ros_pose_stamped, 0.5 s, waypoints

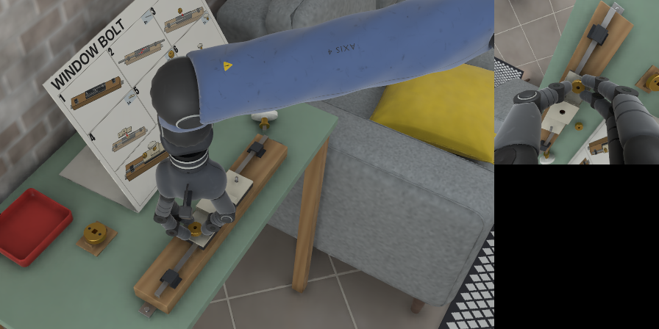R 672 -661 69, 0 0 -100, 100 9 0, 14, tips 0 -19 176, 15 17 177, -15 16 177. Base. Camera 466 -67 992, 12 -62 -77, -98 -19 0
pose: {position: {x: 0.6718, y: -0.6611, z: 0.0694}, orientation: {x: -0.676, y: -0.737, z: -0.001, w: 0.001}}
gripper: {position: 0.0137}
thumb: {thumb_x: 0.0000, thumb_y: -0.0194, thumb_z: 0.1763}
index: {index_x: 0.0152, index_y: 0.0174, index_z: 0.1771}
middle: {middle_x: -0.0152, middle_y: 0.0163, middle_z: 0.1773}
base: {forward: 0.0000, left: 0.0000, turn_left: 0.000}

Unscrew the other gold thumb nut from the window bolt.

pose: {position: {x: 0.6736, y: -0.6614, z: 0.0695}, orientation: {x: -0.236, y: -0.972, z: 0.000, w: 0.000}}
gripper: {position: 0.0000}
thumb: {thumb_x: 0.0000, thumb_y: -0.0063, thumb_z: 0.1706}
index: {index_x: 0.0152, index_y: 0.0102, index_z: 0.1746}
middle: {middle_x: -0.0152, middle_y: 0.0075, middle_z: 0.1741}
